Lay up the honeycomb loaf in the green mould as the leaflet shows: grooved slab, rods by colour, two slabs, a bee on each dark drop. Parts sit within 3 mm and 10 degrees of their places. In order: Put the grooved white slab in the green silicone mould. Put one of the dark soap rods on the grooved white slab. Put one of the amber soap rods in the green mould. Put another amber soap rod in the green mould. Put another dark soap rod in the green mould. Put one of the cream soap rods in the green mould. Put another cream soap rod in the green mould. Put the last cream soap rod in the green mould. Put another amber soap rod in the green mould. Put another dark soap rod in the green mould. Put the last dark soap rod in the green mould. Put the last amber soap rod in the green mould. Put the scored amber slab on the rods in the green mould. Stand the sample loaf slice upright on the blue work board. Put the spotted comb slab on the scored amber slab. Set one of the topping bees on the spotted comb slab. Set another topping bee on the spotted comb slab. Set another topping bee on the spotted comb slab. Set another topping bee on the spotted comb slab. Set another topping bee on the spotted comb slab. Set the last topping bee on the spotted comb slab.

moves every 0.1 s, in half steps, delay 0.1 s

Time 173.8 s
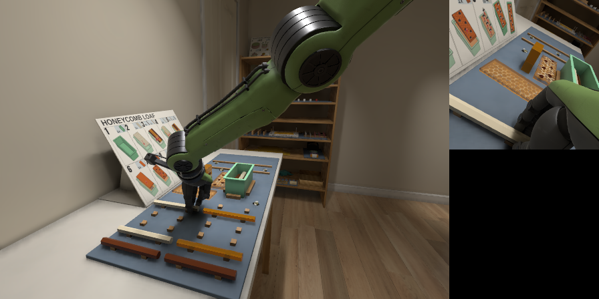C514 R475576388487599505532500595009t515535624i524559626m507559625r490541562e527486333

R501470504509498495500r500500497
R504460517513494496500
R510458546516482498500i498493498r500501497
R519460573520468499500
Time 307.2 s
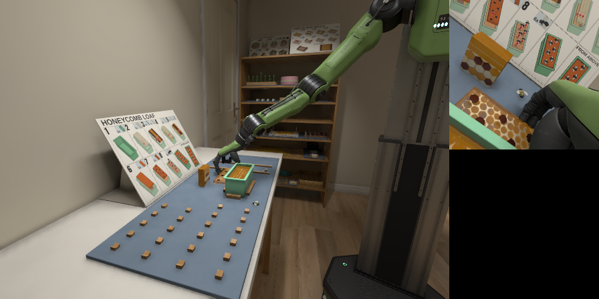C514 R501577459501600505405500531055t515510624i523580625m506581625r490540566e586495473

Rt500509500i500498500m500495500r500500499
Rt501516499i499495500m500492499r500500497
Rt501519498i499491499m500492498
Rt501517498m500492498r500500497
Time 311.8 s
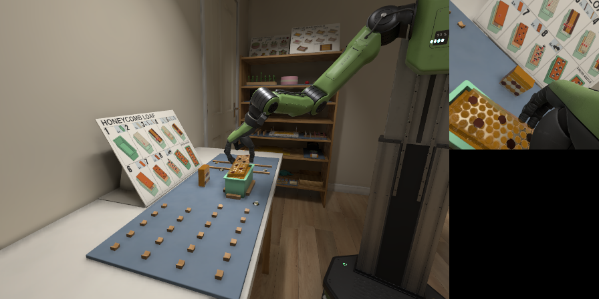C514 R513556435517598514407512533052t515512624i523579626m506579625r490543555e586506468

R498504498
R500506496495500505500
R501508494495500505500
R503510494495498505500
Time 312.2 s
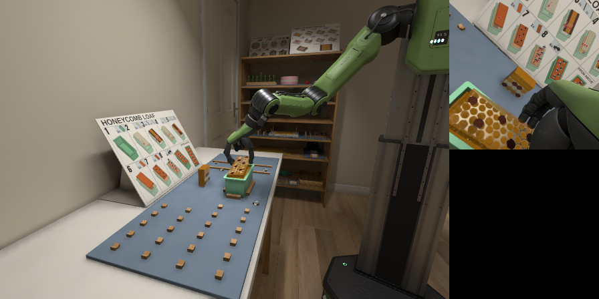C514 R513557434515598512406510533052t515512624i523579626m506579625r490543555e586506468

R503508494495498505500
hold
hold
hold
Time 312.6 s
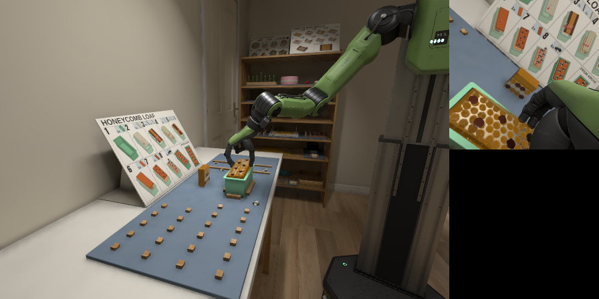C514 R513559433512599509406508532052t515512624i523579626m506579625r490543555e588507470

Rt501510499i500495499m500495499
R500500500t500501500i500499500m500499500
Rt500499500i500501500m500501500
Rt500498500i500503500m500503500
Rt500497500i500504500m500504500
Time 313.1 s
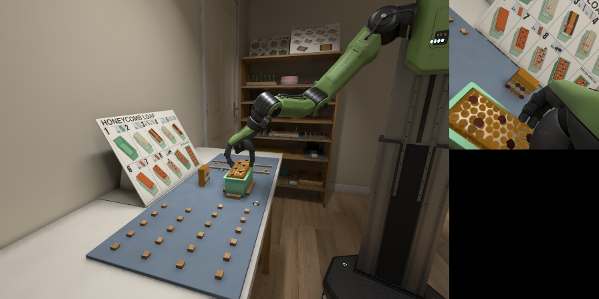C514 R513559433512599509406508532055t515510624i524580626m506580625r490543555e588507470

Rt500495500i500506500m500506500r500499502
Rt500497500r500498506
Rr500497507
Rr500498506
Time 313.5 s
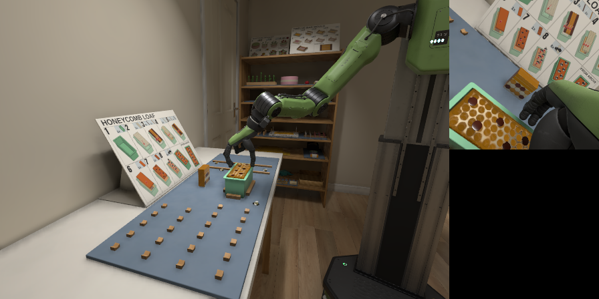C514 R513559433512599509406508532065t515506624i524586626m506586625r490542558e588507470

Rr500500505
Rr500500503
Rr500500502
Rr500500501
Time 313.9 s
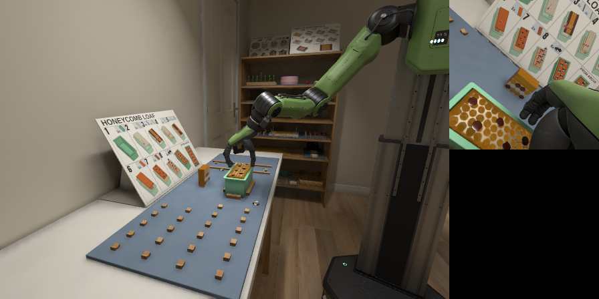C514 R513559433512599509406508532065t515506624i524587626m506587625r490540565e588507470

R500494500
R500484500
R500474498502500500500
R500470498502500500500
R500474500
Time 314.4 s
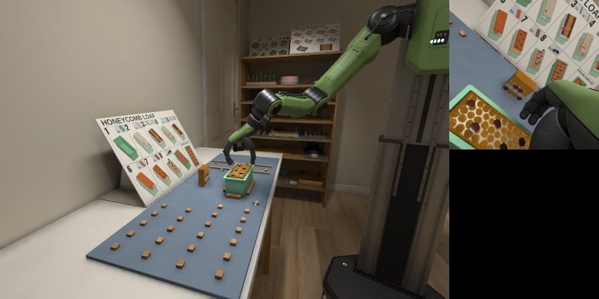C514 R513556433511599510406508532065t515506624i524587626m506587625r490540566e587507470

hold
R500496500500500500500
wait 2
Ri500501500
Rt500497501i499505501m499490498
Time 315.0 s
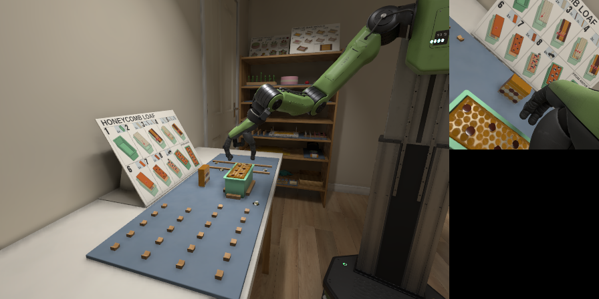C514 R513553433511599511406507532065t515506624i524587626m506587625r490540566e586506470

Rt500490500i496512500m499470483
Rt500485499i494513499m499461464
Rt500486498i494513497m501470455
Ri495508498m501487468
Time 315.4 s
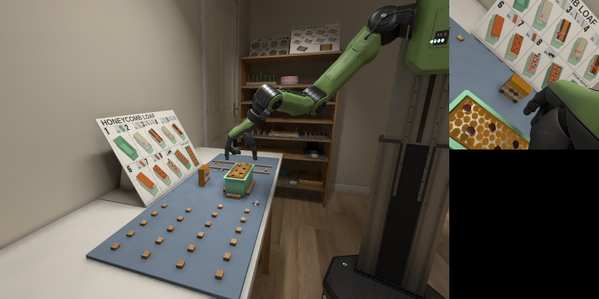C514 R513553433511599511406507532066t515494624i519600625m505550598r490540566e586506470

Rt500496499
Rm500500495
hold
R505502507500500502500t500512501i500493502m500500499
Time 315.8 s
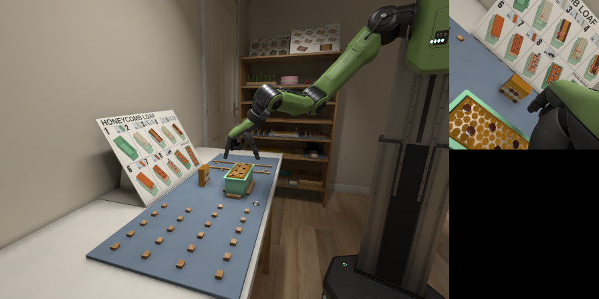C514 R513553433511599511406507532072t515488623i515606624m506544575r490540566e586506470

R515508524501502506500t500516500i500488502
R529512544503502510500t500515497i500489501
R541518560502502514500t500512490i500488495
R550522571500502516500t501512484i500489490
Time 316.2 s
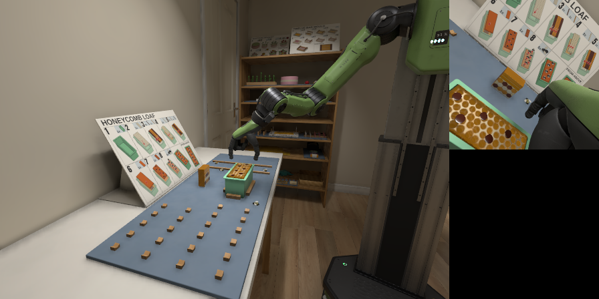C514 R517555440506599511406501533048t515505622i515593625m506544574r490540566e589508477

R557528576500502514500t501511486i501487483
R561532574499500512500t501512492i501489487
R564536572497500510500t500510497i501490492
R562538568495500505500t500504499i501492498
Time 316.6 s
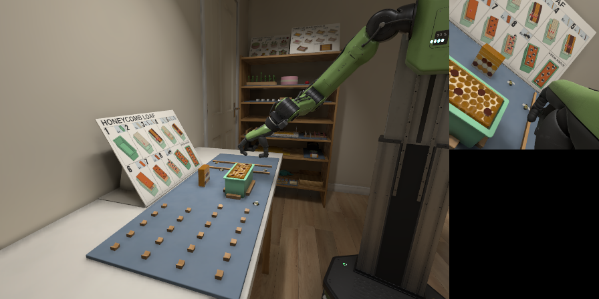C514 R528561456495599510406492534025t517520607i516576608m506544574r490540566e598505499

R559536562494500503500
R550530553494500501500
R539522541496500500500t500500501
R527516528498500498500t500501500i500499500
